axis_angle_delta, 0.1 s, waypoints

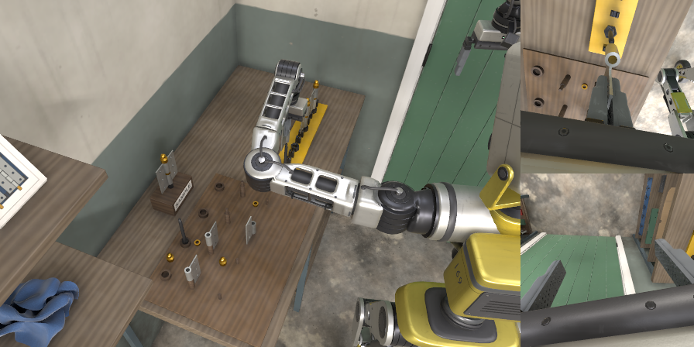R 404 -5 477, 0 0 -100, 0 100 0, 110. L 399 475 229, 0 0 -100, -27 -96 0, 3. Base. Camera -503 453 1082, 65 7 -76, 11 -99 0

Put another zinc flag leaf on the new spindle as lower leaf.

right position: 0.0 0.0 0.0
left position: 0.4 -0.2 -0.8; rotation: -0.03 -0.64 -0.77 0.3; gripper: 0.0
base: 0.0 0.0 0.0
